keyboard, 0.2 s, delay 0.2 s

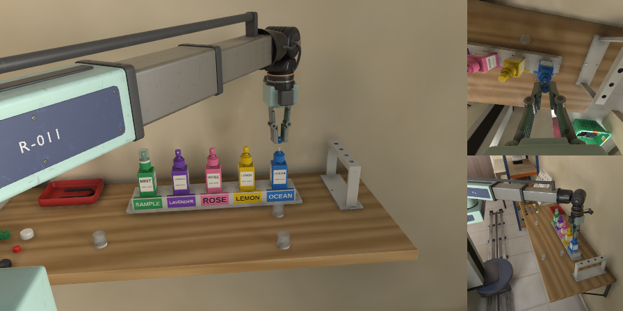R 105 349 908, 0 100 0, 97 0 26, 13. Camera 530, -1 40 92, 100 3 0

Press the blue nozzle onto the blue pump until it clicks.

> f10 x13
